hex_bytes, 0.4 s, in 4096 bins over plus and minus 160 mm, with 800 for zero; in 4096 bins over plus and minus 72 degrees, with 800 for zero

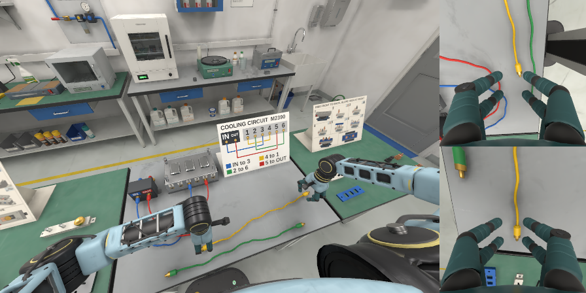R 418 655 331, 0 100 -1, -42 1 91, 32, tips 18 -24 131, 19 24 131, -19 24 131, -19 -24 131. L -60 606 138, 0 100 0, 19 0 -98, 32, tips 19 24 131, 19 -24 131, -19 -24 131, -19 24 131. Base. Camera 715, 0 71 70, 100 0 0

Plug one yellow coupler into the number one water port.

800800800800800800B6280080080080080080080080080080080080088187F9FD80B805703B78800800800800800800800800800800800800800800800
